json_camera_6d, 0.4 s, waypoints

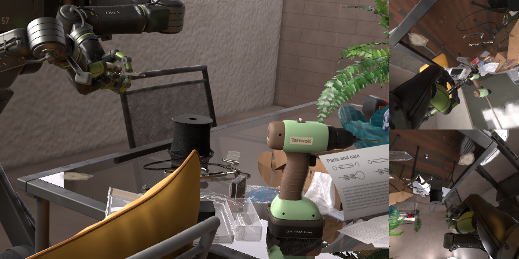R -174 -123 1411, 70 -19 69, -38 72 58, 0, tips 15 38 125, 17 54 126, 7 44 74, -10 40 66, -22 39 60. L -142 -121 1452, 81 16 -56, 11 -99 -12, 0, tips 18 -36 107, 19 -53 108, 6 -45 62, -10 -43 56, -22 -41 51. Camera 481, 7 -97 -24
{"right": {"position": [-0.174, -0.123, 1.411], "rotation": [0.607, 0.669, -0.429, -0.383, 0.719, 0.579], "gripper": 0.000, "thumb": [0.015, 0.038, 0.125], "index": [0.017, 0.054, 0.126], "middle": [0.007, 0.044, 0.074], "ring": [-0.010, 0.040, 0.066], "little": [-0.022, 0.039, 0.060]}, "left": {"position": [-0.142, -0.121, 1.452], "rotation": [0.572, -0.031, 0.819, 0.114, -0.987, -0.117], "gripper": 0.000, "thumb": [0.018, -0.036, 0.107], "index": [0.019, -0.053, 0.108], "middle": [0.006, -0.045, 0.062], "ring": [-0.010, -0.043, 0.056], "little": [-0.022, -0.041, 0.051]}}

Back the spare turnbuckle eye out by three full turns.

{"right": {"position": [-0.173, -0.124, 1.412], "rotation": [0.607, 0.669, -0.429, -0.384, 0.719, 0.579], "gripper": 0.000, "thumb": [0.015, 0.042, 0.123], "index": [0.018, 0.047, 0.124], "middle": [0.007, 0.044, 0.070], "ring": [-0.010, 0.040, 0.063], "little": [-0.021, 0.039, 0.057]}, "left": {"position": [-0.142, -0.121, 1.452], "rotation": [0.573, -0.032, 0.819, 0.114, -0.987, -0.118], "gripper": 0.000, "thumb": [0.018, -0.046, 0.102], "index": [0.022, -0.041, 0.099], "middle": [0.006, -0.045, 0.062], "ring": [-0.011, -0.043, 0.055], "little": [-0.021, -0.041, 0.051]}}
